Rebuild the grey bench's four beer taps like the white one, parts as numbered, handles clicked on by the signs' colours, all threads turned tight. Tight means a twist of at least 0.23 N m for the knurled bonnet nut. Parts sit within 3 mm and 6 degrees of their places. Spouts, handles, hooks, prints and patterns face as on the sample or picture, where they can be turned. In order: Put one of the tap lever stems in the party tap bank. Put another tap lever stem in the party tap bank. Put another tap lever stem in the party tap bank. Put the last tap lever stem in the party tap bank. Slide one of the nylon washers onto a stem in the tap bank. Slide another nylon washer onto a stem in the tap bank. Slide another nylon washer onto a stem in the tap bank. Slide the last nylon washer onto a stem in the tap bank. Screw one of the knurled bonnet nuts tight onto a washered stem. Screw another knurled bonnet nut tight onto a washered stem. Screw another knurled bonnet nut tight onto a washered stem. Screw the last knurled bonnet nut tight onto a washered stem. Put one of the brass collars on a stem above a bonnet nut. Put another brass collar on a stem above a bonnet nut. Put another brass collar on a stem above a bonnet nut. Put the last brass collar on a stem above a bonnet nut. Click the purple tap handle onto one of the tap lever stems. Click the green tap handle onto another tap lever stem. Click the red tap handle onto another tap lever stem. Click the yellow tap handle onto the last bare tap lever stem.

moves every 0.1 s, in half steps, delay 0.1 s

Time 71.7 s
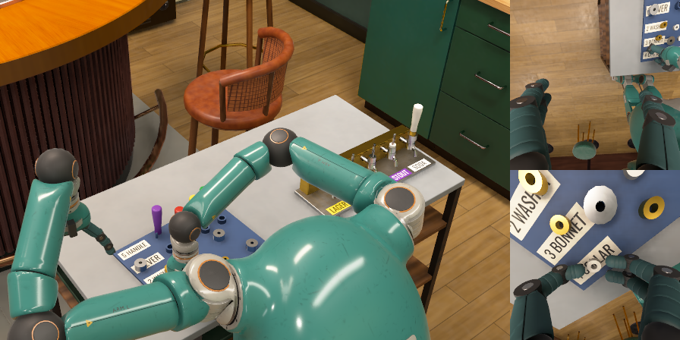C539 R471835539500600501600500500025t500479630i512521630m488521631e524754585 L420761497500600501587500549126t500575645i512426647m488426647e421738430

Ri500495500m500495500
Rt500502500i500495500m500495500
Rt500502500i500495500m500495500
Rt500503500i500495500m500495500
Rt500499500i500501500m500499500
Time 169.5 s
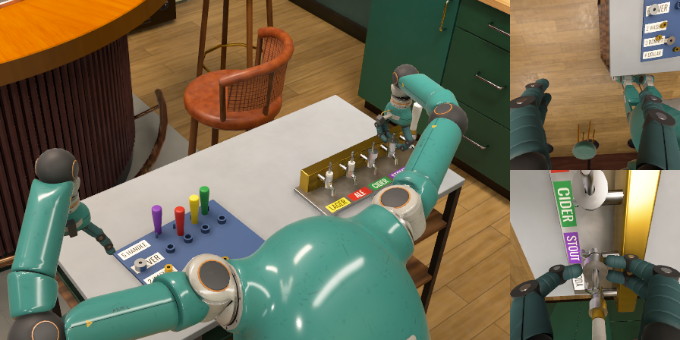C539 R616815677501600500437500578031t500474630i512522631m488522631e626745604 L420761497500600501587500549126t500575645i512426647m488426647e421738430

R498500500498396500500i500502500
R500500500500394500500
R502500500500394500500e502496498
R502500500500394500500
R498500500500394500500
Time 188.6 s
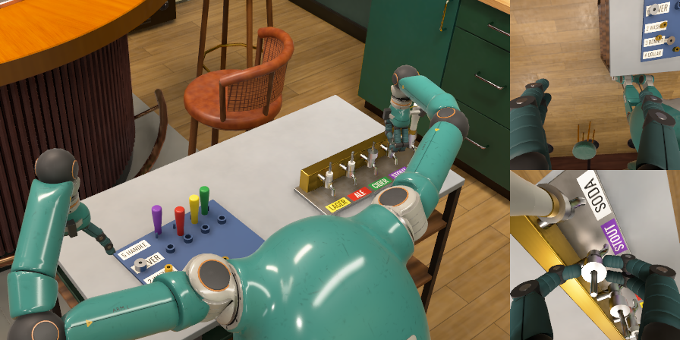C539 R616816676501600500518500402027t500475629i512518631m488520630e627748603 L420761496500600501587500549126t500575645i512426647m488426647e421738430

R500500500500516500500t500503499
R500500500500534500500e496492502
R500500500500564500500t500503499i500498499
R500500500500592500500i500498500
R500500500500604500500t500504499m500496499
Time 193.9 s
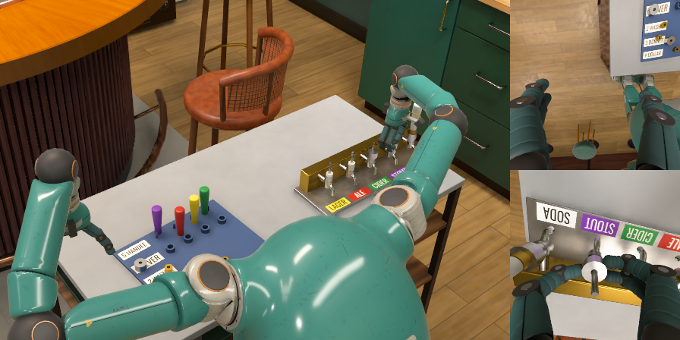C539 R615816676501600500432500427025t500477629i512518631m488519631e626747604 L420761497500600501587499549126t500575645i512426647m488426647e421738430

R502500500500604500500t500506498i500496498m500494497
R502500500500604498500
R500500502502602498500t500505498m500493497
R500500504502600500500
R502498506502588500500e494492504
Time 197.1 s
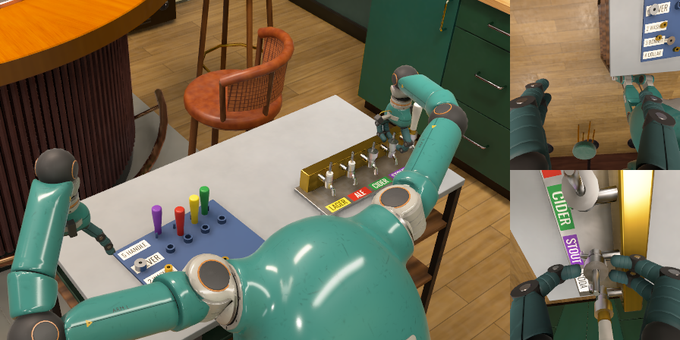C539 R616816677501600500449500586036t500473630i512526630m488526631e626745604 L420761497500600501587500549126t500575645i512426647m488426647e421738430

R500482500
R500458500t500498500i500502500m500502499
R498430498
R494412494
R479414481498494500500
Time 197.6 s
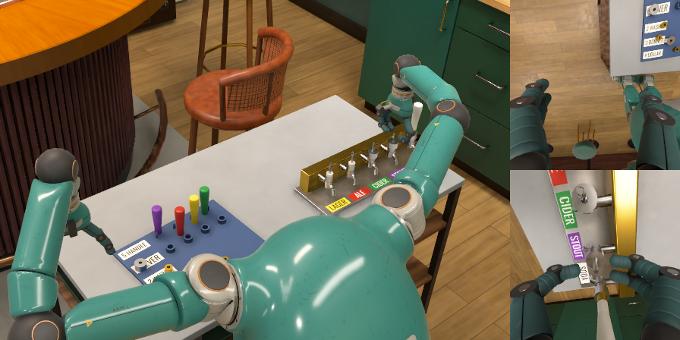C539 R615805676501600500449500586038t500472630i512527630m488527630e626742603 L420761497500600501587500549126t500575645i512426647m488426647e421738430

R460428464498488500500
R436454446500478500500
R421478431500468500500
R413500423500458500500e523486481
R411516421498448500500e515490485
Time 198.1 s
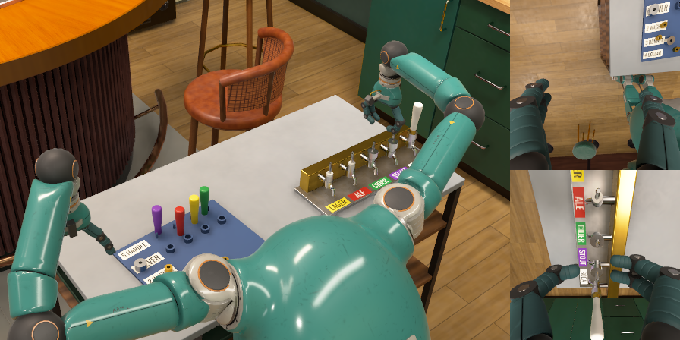C539 R600792663501600501433500574039t500472630i512528630m488528630e632735597 L420761496500600501587500549126t500575645i512426647m488426647e421738430

R411524421498440500500e506496494
R411524423498436500500e498498500
R413524423498436500500
R411524423498436502500
R413526423498436502500
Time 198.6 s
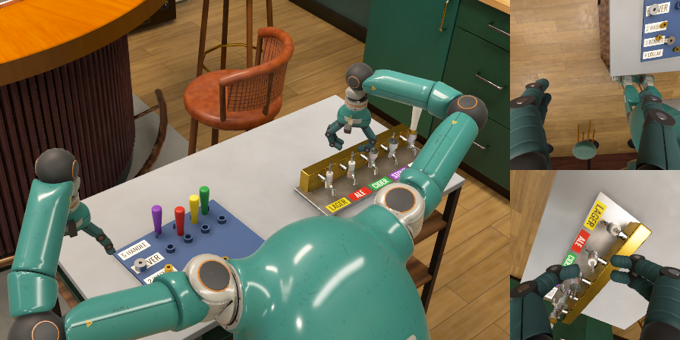C539 R575798642502600501403501525039t500472630i512528630m488528630e633734596 L420761497500600501587500549126t500575645i512426647m488426647e421738430

R413524423498436500500
R413524423498436500500
R411522423498436500500e450492527
R413524423500436502500
R413524423500436502500
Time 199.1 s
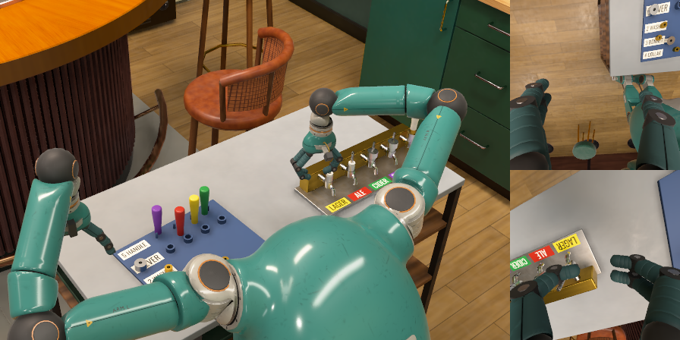C539 R550804621501600501407502464039t500472630i512528630m488528630e623733602 L420761497500600501587500549126t500575645i512426647m488426647e421738430

R413526423498436500500
R411524425498436500500
R411522425500436500500e403506524
R413522423500436500500e395506517
R413524423498436500500e394508511
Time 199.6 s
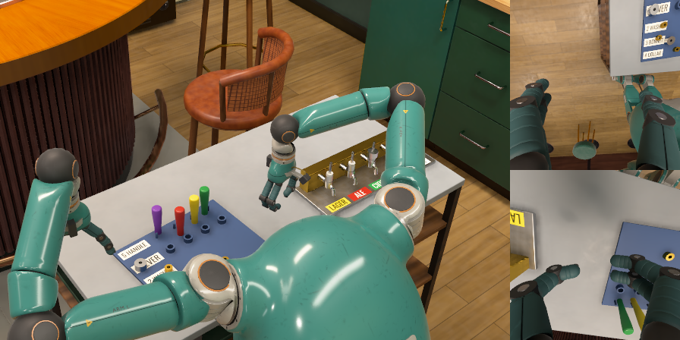C539 R526811601501600501445502417039t500472630i512528630m488528630e600735611 L420761497500600500587500549126t500575645i512426647m488426647e421738430

R413524425498436502500
R413524423500436502500
R413524423500438500500
R413524423500442500500
R411524423500448502500
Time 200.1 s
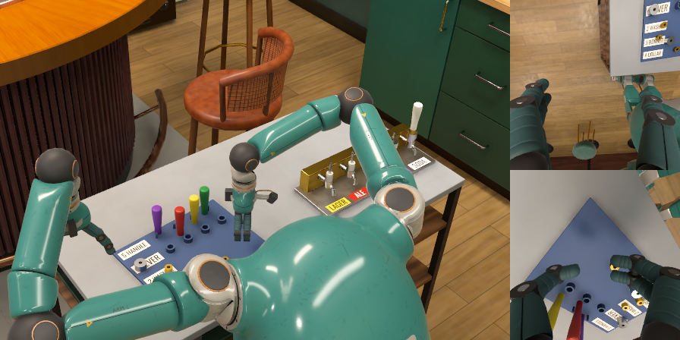C539 R501818580502600501502501400039t500472630i512528630m488528630e569739611 L420761497500600501587500549126t500575645i512426647m488426647e421738430

R413522423500458502500
R417522427498468500500e403518452
R428520436500478500500
R439516448500488502500
R457512461
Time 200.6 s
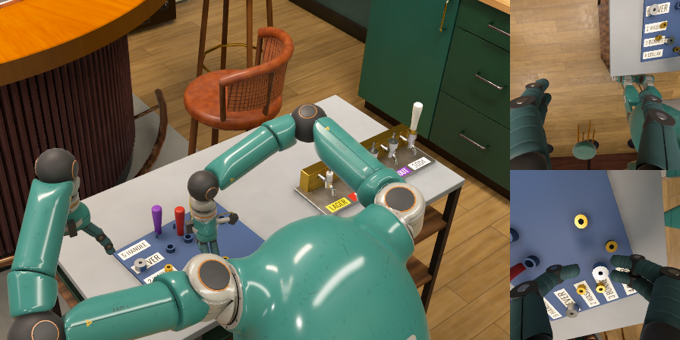C539 R478824560501600501534501406039t500472630i512528630m488528630e538746597 L420761496500600501587500549126t500575645i512426647m488426647e421738430

R472508476
R485504489500500502500
hold
hold
hold
R500508502
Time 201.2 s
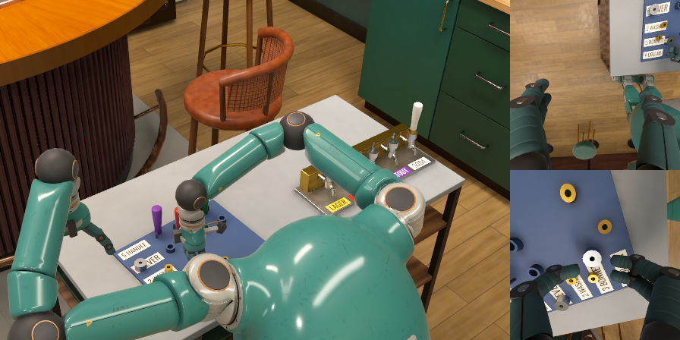C539 R474825556500600501535501406039t500472630i512528630m488528630e534748594 L420761497500600501587500549126t500575645i512426647m488426647e421738430

R498518504
R496528504
R496534504
R500534502
R500528502t500505500i500496500m500496500
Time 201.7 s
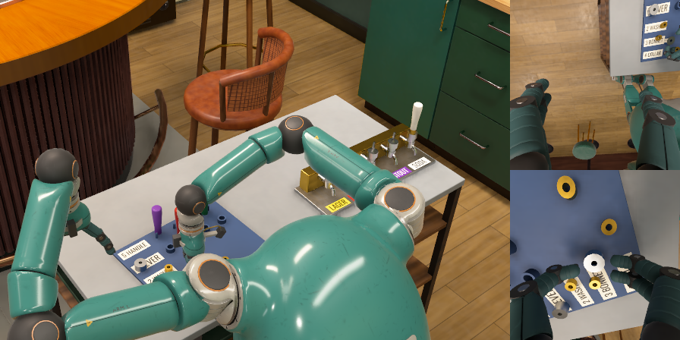C539 R473832557500600501535501406039t500472630i512528630m488528630e533752594 L420761497500600501587500549126t500575645i512426647m488426647e421738430

R500518500t500506500i500495500
R500510500m500495500
R500504500i500495500m500496500
R500502500i500495500m500496500
Rt500502500m500496501
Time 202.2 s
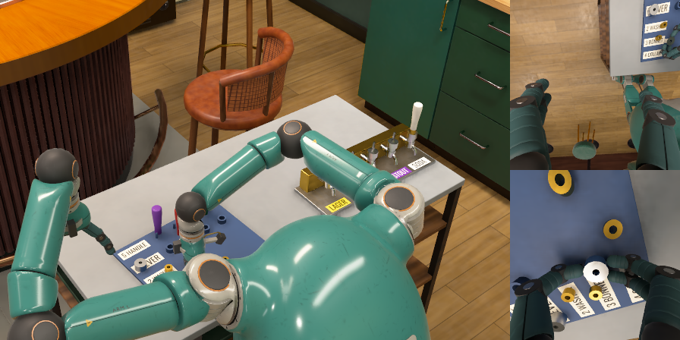C539 R473835557500600501535501406029t500477630i512523630m488523630e533754594 L420761497500600501587500549126t500575645i512426647m488426647e421738430

Rt500502500i500498501m500496501
Rt500499500i500499500m500501500
Rt500502498i500497498m500498498
Rt500506496i500494497m500495497
Rt500509495i500492496m500492496
R500498500t500508496i500493497m500494497
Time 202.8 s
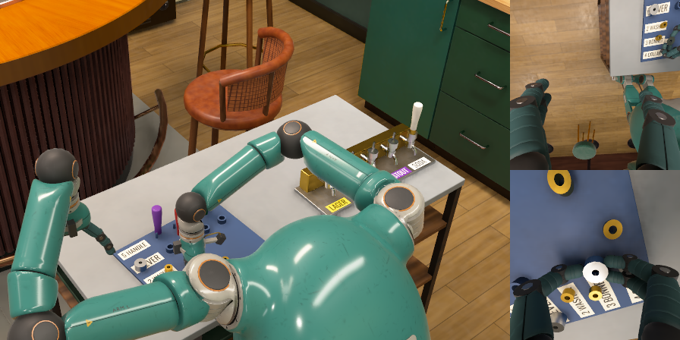C539 R473835557500600501535501406025t500478629i512519630m488520630e533754594 L420761497500600501587500549126t500575645i512426647m488426647e421738430

R500488500t500509497i500492497m500493497
R504478502
R517470515500496500500m500492497
R532468530500492500500i500491496
R553468549500482500500
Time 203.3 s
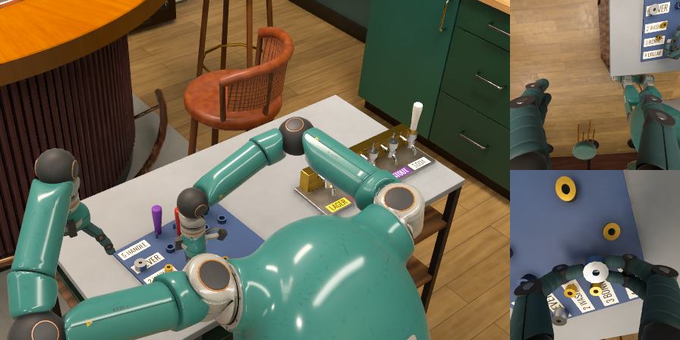C539 R476830560500600501537501407024t500479629i512519630m488520630e538750598 L420761496500600501587499549126t500575645i512426647m488426647e421738430

R570468564498468500500
R581468571498450498500
R583468573500432498500
R583470573500420500500e600478536
R583470573500414498500e602478528
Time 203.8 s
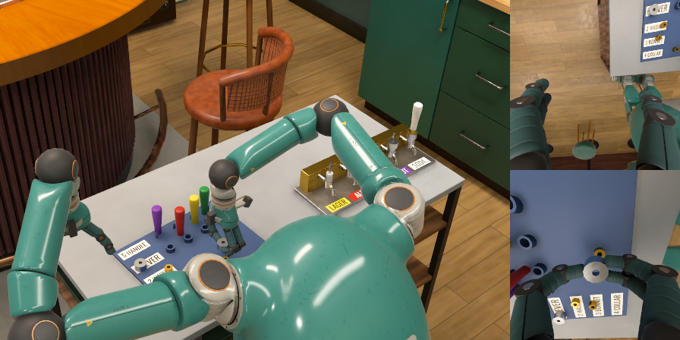C539 R494822575500600501568500427024t500479629i512519630m488520630e558745608 L420761497500600501587499549126t500575645i512426647m488426647e421738430

R583468575500410498500e603482520
R581468575500408498500e607486513
R583470573500408498500e605490505
R581468573500408498500e602488498
R581468575500408498500e596486490
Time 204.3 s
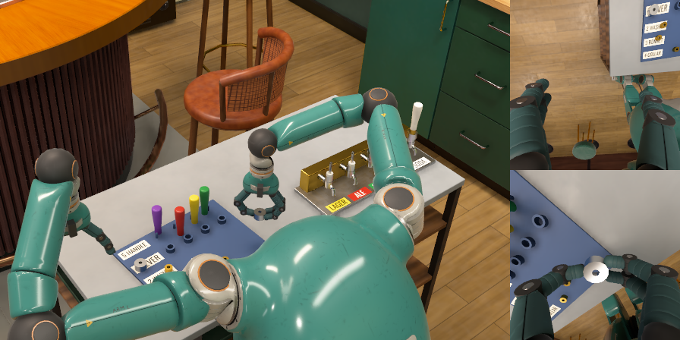C539 R517814595501600500600499501024t500479629i512519630m488520630e587741613 L420761497500600501587499549126t500575645i512426647m488426647e421738430

R583470575500408498500
R581468573500408498500
R583468573502408498500
R583470573502408498500
R581470573500408498500
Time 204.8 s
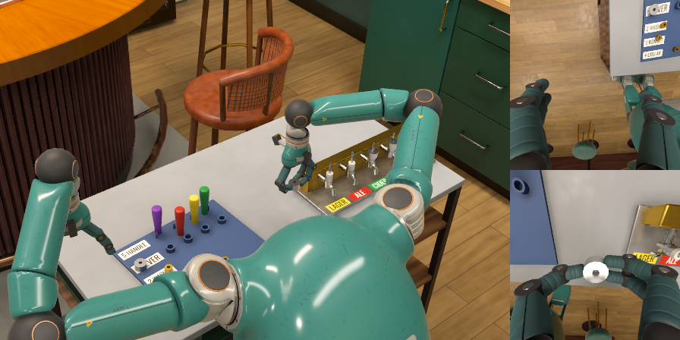C539 R540805615502600501564498577024t500479629i512519630m488520630e613738608 L420761497500600501587499549126t500575645i512426647m488426647e421738430

R579468573500410498500e558490470
R579470571502412500500e550490471
R581470571502414500500e548494471
R583470573502416498500
R581474573502428498500
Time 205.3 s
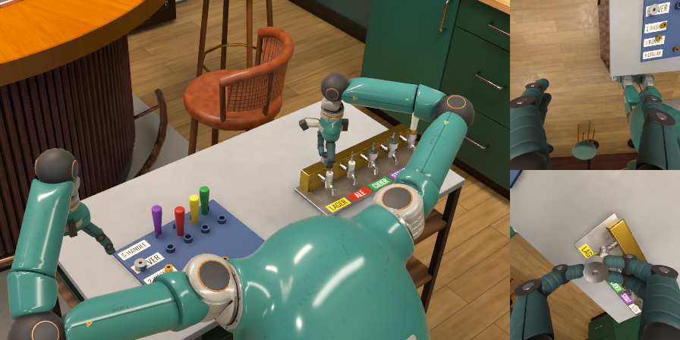C539 R565796637501600503479498598024t500479629i512519630m488520630e631737599 L420761497500600501587499549126t500575645i512426647m488426647e421738430

R579482571502444500500
R566500560502462500500
R551518547500478498500
R530528528500490498500
R513528511502496500500
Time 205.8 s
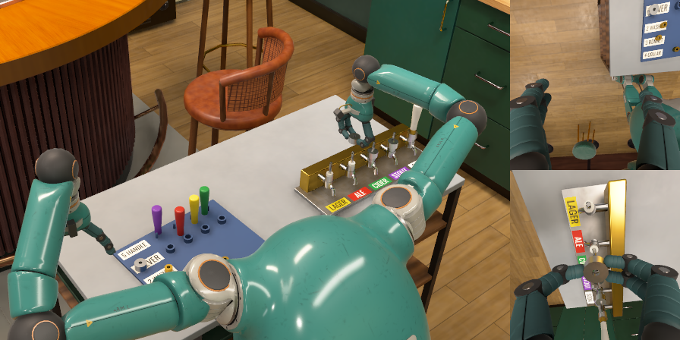C539 R582795652500600503444498583024t500479629i512519630m488520630e634738597 L420761497500600501587499549126t500575645i512426647m488426647e421738430

R504518504502498500500
R500506500
hold
hold
R494504494
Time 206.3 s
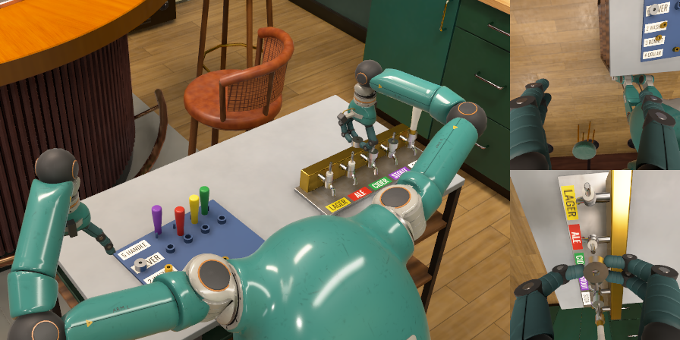C539 R584799653500600503442497582024t500479629i512519630m488520630e634739597 L420761497500600501587500549126t500575645i512426647m488426647e421738430

R489510489498500502500
R489514489t500508497
R494514492
R496514496
R498514498
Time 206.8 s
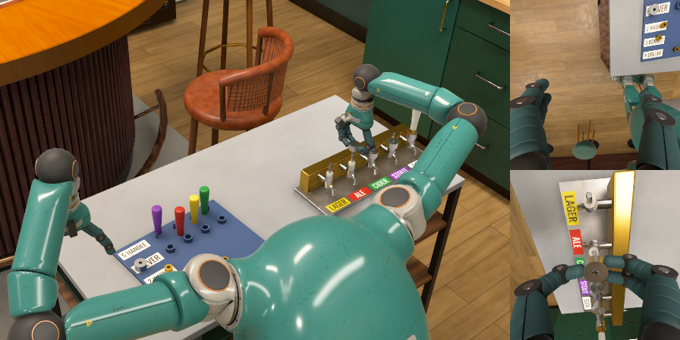C539 R582802651499600503442498582024t500479629i512519630m488520630e634740597 L420761497500600501587500549126t500575645i512426647m488426647e421738430

R500514498
R500514500
R500520500
R500526500
R500530500
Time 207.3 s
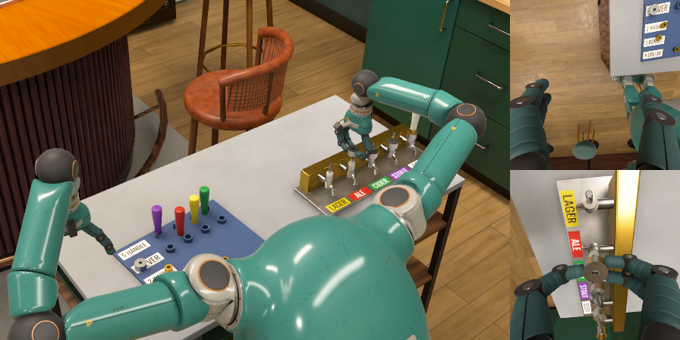C539 R582807651499600502442498582024t500479629i512519630m488520630e634741597 L420761497500600501587500549126t500575645i512426647m488426647e421738430

R500532500
R500530500e496500502
R500528500
R498518500
R500512500
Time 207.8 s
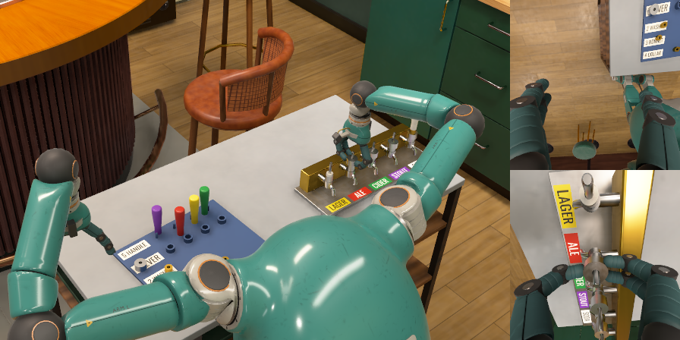C539 R582815651499600503442498582024t500479629i512519630m488520630e634742598 L420761497500600501587500549126t500575645i512426647m488426647e421738430

hold
hold
hold
R500504498500516500500t500507498
R500504498500536500500
R500504498498566502500t500506498i500492496
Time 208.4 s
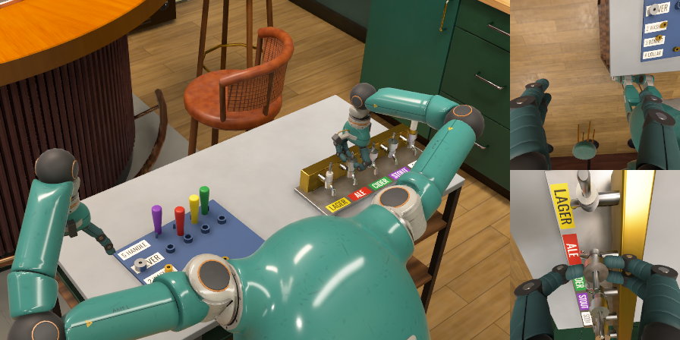C539 R582815651499600503446497584024t500479629i512519630m488520630e634742598 L420761497500600501587499549126t500575645i512426647m488426647e421738430

R500504498498594502500
R500504498498608502500
R502504498496610504500
R502504498496612504500e498496500
R502504498498612502500
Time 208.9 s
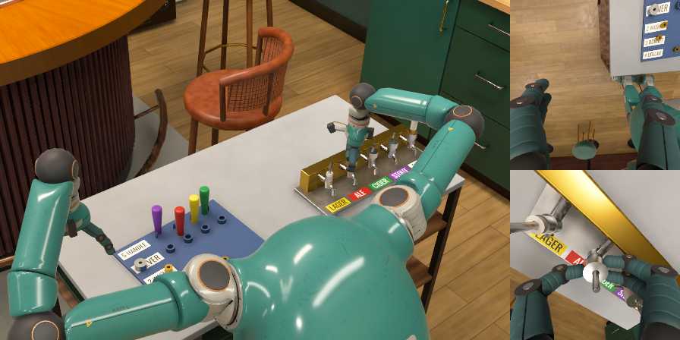C539 R581815652499600503536498593024t500479629i512519630m488520630e634742598 L420761497500600501587500549126t500575645i512426647m488426647e421738430

R502504496498612502500
R502504496498610504500
R500504496496610504500
R500504496496612502500e496498502
R500504494496612502500
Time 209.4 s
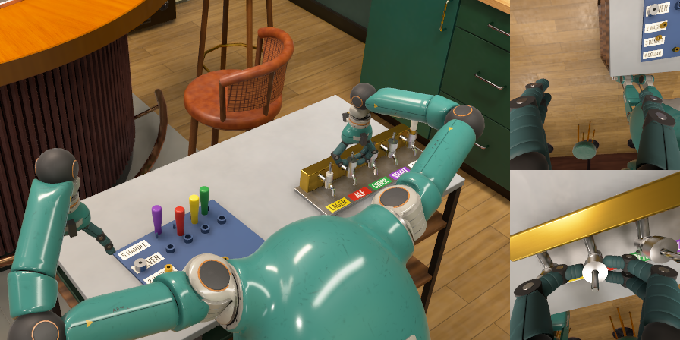C539 R582815652499600503596500527024t500478630i512519630m488519630e634742598 L420761497500600501587500549126t500575645i512426647m488426647e421738430

R500504494498610504500
R500504494498610504500
R498504496496610504500i500493497m500494497e498492498
R498504496496610504500
R498502496498610502500
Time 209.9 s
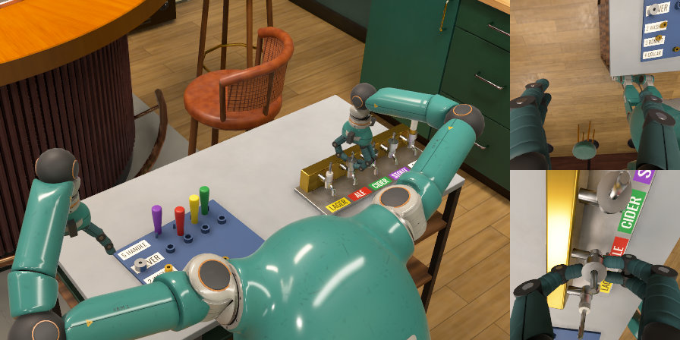C539 R582815652499600503565503424024t500477630i512518629m488519629e633741598 L420761497500600500587500549126t500575645i512426647m488426647e421738430

R498504496498610502500
R498502496498610504500
R498502498498612504500
R498502498498612504500
R498502498498610502500i500494498m500495498
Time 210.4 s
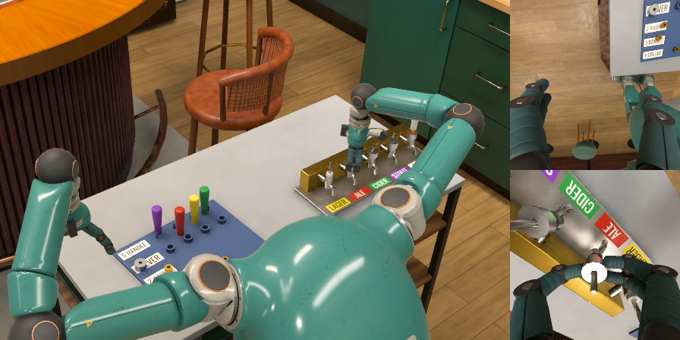C539 R582816651499600503468502405024t500477630i512518629m488519629e634741598 L420761497500600501587500549126t500575645i512426647m488426647e421738430

R498502498498610502500e496492500
R498502498498610504500
R498502498498610504500
R500502498498608504500
R500502498498606502500
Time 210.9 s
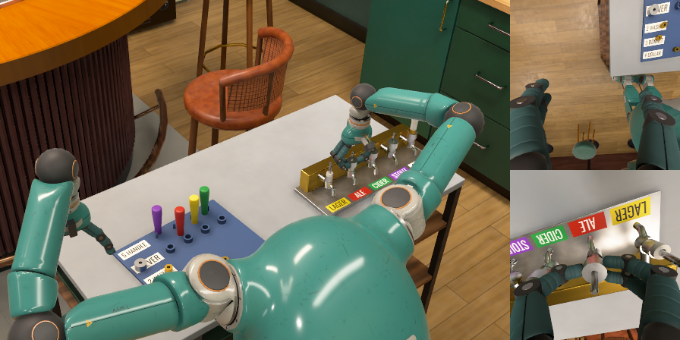C539 R582816651499600503405500470024t500478630i512518629m488519630e633740598 L420761497500600501587500549126t500575645i512426647m488426647e421738430

R500502498498592502500
R500502498498572502500
R500502498498540502500
hold
R500502498500502500500
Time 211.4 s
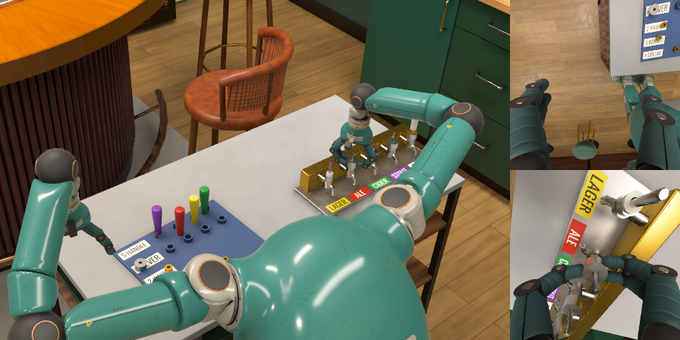C539 R582816651499600503409498542024t500478629i512518630m488519630e633740598 L420761497500600501587500549126t500575645i512426647m488426647e421738430

hold
hold
R500502498500498500500t500505498i500495498m500495498
R500502498500496500500t500502499i500498499m500498499
Rt500499500i500501500m500501500
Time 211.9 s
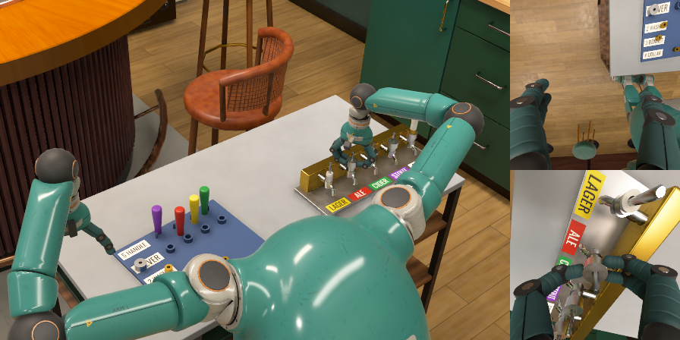C539 R582816651499600503409498542024t500478629i512518630m488519630e633740598 L420761497500600501587500549126t500575645i512426647m488426647e421738430

R500502498500494500500t500498500i500502500m500502500
R500502502498482498500t500496500i500504500m500504500
R498500504496464496500t500496500i500504500
R498498504496434496500t500498500i500504500m500503500e490496505
R500498502498406498500
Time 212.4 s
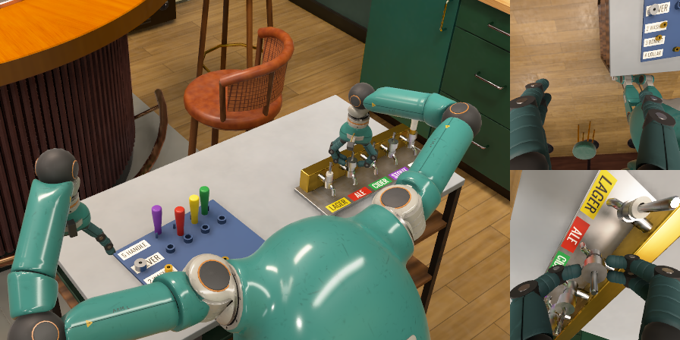C539 R581816651500600500402500522032t500474629i512522630m488523630e632741599 L420761497500600501587500549126t500575645i512426647m488426647e421738430

R500498502500394500500i500502500
R502500500500392500500
R500500500500390500500
R500502500500390500500
R500500500500392500500e498496500
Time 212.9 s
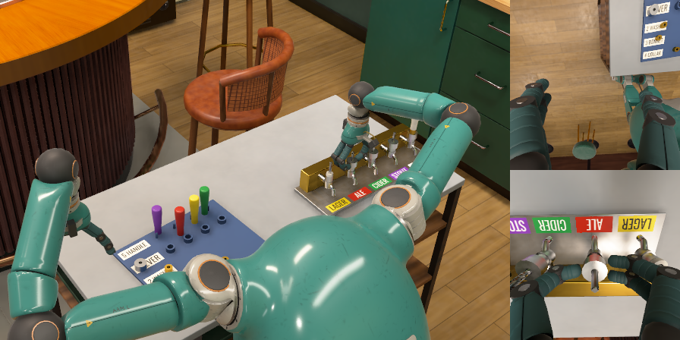C539 R581816652501600500437500423034t500474629i512525630m488524630e632742599 L420761497500600501587500549126t500575645i512426647m488426647e421738430

R500500500500392500500
R498500500502390500500
R500502500500390500500
R502500500500392500500
R500500500500392500500
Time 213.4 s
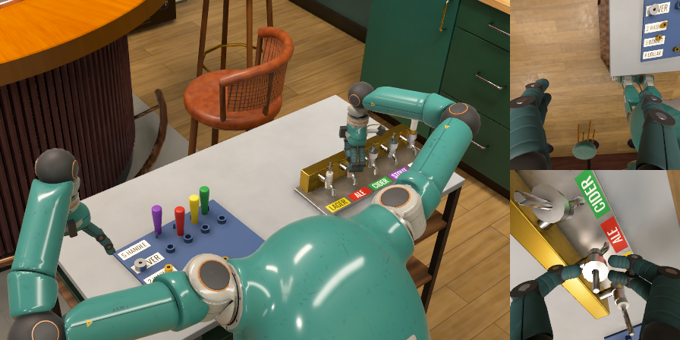C539 R581816652501600500524500403034t500474629i512525630m488524630e632742599 L420761497500600501587500549126t500575645i512426647m488426647e421738430

R500500500500390500500e498498500
R500500500500390500500
R500500500500390500500
R500500500500392500500
R500500500500392500500
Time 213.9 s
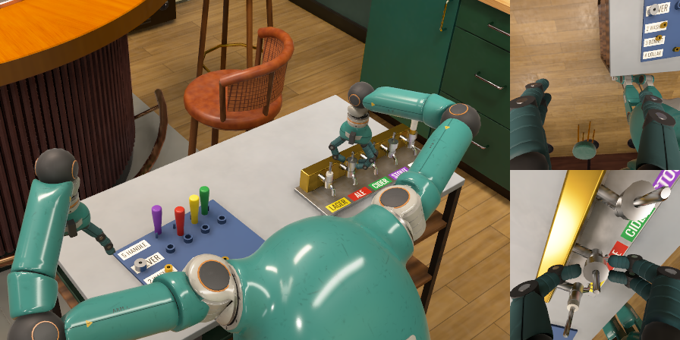C539 R581816652501600500596499470034t500474629i512525630m488524630e632742599 L420761496500600501587500550126t500575645i512426647m488426647e421738430

R500500500500390500500
R500500500500390500500e498496500
R500500500500392500500
R500500500500392500500
R500502500500390500500
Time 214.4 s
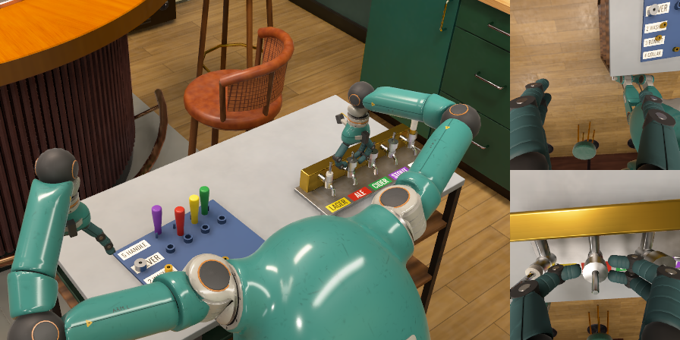C539 R581816652501600500575499566034t500474629i512525630m488524630e632742599 L420761497500600501587499549126t500575645i512426647m488426647e421738430

R500500500500390500500
R500500500500390500500t500505500i500496500m500496500
R500500500500392500500t500506500e500496498
R500500500500394500500i500496500m500495500
R500498502500410500500t500499500i500496500m500495500
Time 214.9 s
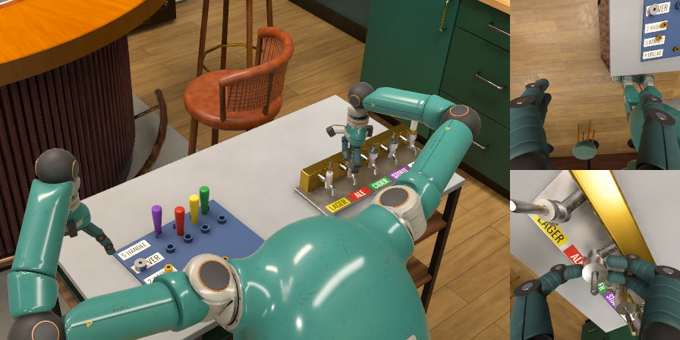C539 R581816651501600500472500596027t500477630i512521630m488521630e632743599 L420761496500600501587500549126t500575645i512426647m488426647e421738430

R502500502500430500500i500496501m500500501
R500500502500460500500i500496500m500501500
Rt500501499i500501500m500499500
Rt500504499i500499499m500497499
R500500500500502500500t500506498i500498499m500495499
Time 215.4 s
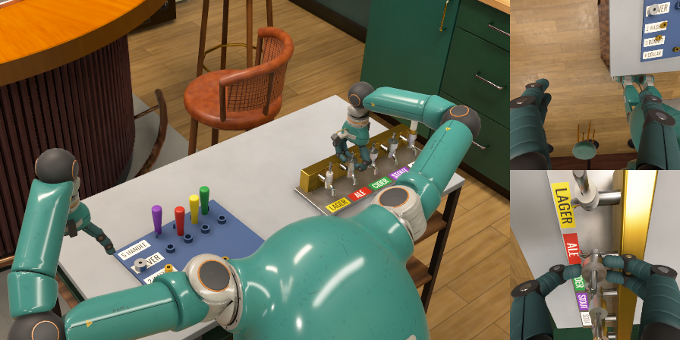C539 R582816652501600500442500582027t500476630i512519630m488519631e632743599 L420761497500600501587499549126t500575645i512426647m488426647e421738430

R500500500500516500500t500504498m500497499
R500500500500534500500t500504498i500497499m500497499
R500500500500566500500t500505498
R500500500500594500500i500496498m500496498
R500500500500608500500t500507497i500495498m500495498e500494498
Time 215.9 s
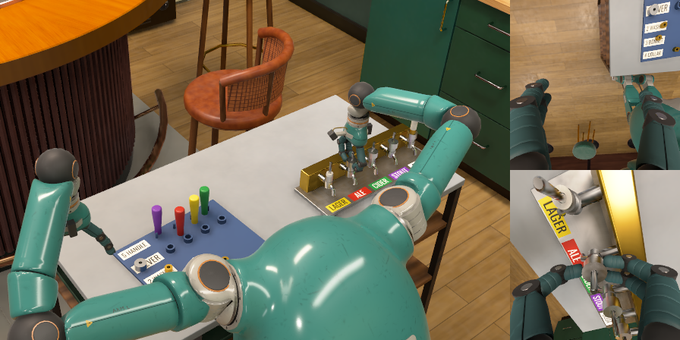C539 R582816652501600500486500599025t500477629i512519630m488519631e632743599 L420761497500600501587500549126t500575645i512426647m488426647e421738430

R500500500500610500500
R500500500500610500500
R498500500500610500500m500494498
R498500500500608500500
R498500500500608500500i500494498e498492498
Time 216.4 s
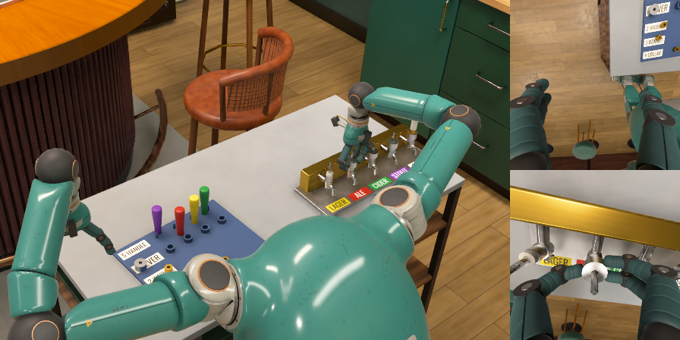C539 R582816652501600500578499563025t500477629i512519630m488519631e632743599 L420761497500600501587500549126t500575645i512426647m488426647e421738430

R498500500500610500500t500508497m500493497
R498500500500610500500i500493497
R498500500500610502500m500492497
R498500500500610502500
R498500500500610500500
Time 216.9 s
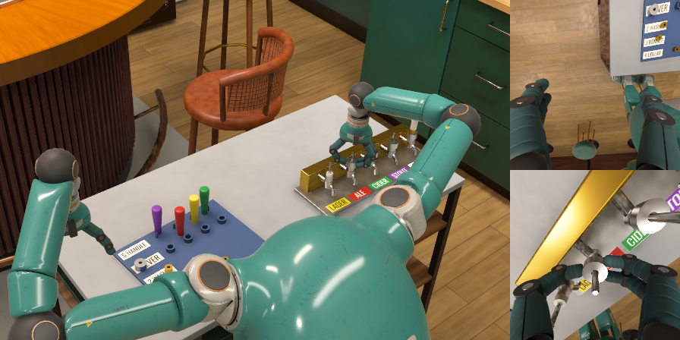C539 R582816652501600500597499475024t500478630i512519631m488519631e632742599 L420761497500600501587500549126t500575645i512426647m488426647e421738430

R498500500500610500500
R498500500500610500500e496492500
R498498502500610500500
R498498502502610500500
R498500500502608500500
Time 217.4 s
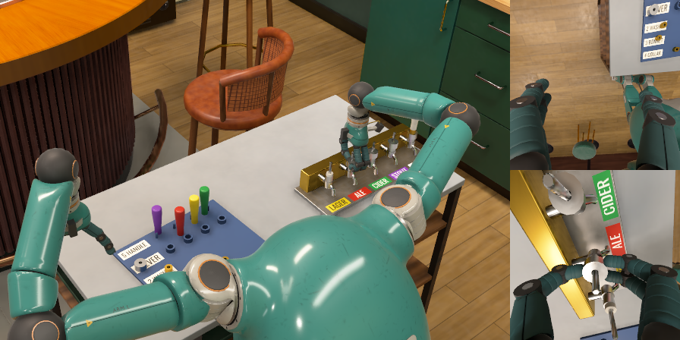C539 R582816652501600500528499404024t500478630i512519631m488519631e632741599 L420761497500600501587499549126t500575645i512426647m488426647e421738430

R498500502500610502500
R498500502500610502500
R498498502502610500500
R498498502502610500500e496492500
R498498502500610500500
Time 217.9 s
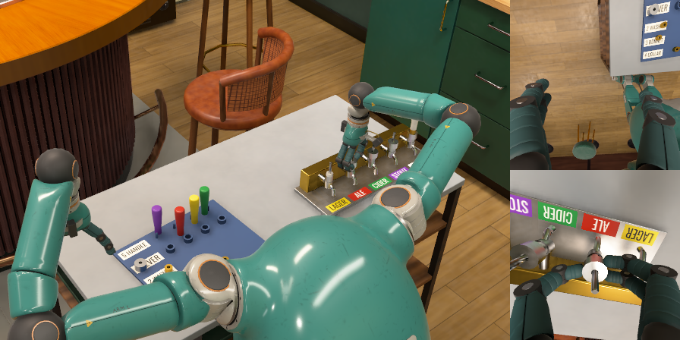C539 R582816651501600500432501427024t500478630i512519631m488519631e632741599 L420761496500600501587500549126t500575645i512426647m488426647e421738430

R498498502500608500500
R498498502500608500500
R498498502502606500500
R500498502502592500500
R500498502500570500500
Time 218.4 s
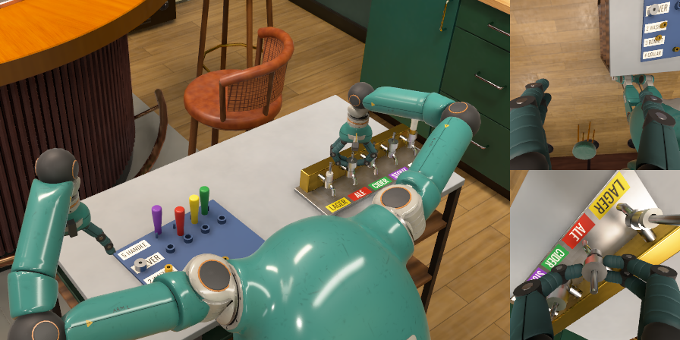C539 R582816652501600500403501525024t500477630i512519631m488518631e632741599 L420761497500600501587500549126t500575645i512426647m488426647e421738430

R500498502500540500500
R500498502500514500500
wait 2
Rt500504498i500496498m500496498
R500498500500498500500t500501500i500499500m500499500
R500498500500496500500t500498500i500502500m500502500
